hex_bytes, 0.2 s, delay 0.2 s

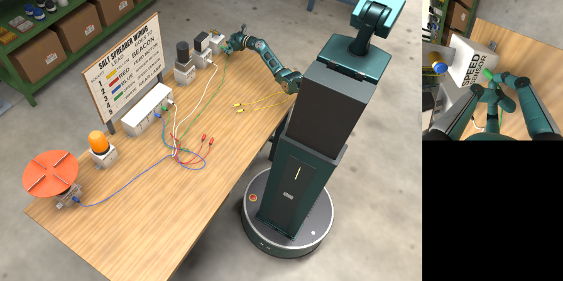R 84 1274 1483, -54 73 43, 57 69 -45, 17, tips 0 29 106, 9 5 152, -9 5 151. Base. Camera 1320, 0 83 56, 100 0 0

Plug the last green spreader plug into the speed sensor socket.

800800800800800800D0A8008008008D586482D72D86A82D800800800
